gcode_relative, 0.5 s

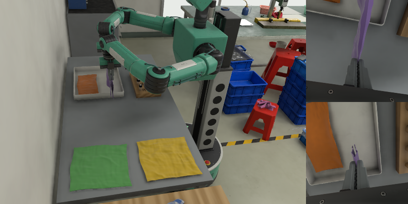R 583 -100 186, -4 -1 -100, -100 2 4, 2. L 587 107 187, -4 -1 -100, -100 2 4, 2. Base. Camera 739 1407 938, -24 -79 -57, -97 25 6

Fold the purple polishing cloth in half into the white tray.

T1 G91 G1 X-29.1 Y-74.2 Z-1.4 A0.0 B1.1 C-0.5 S0.4
T2 G91 G1 X-27.3 Y-74.5 Z0.3 A-0.1 B0.9 C-0.1 S0.0
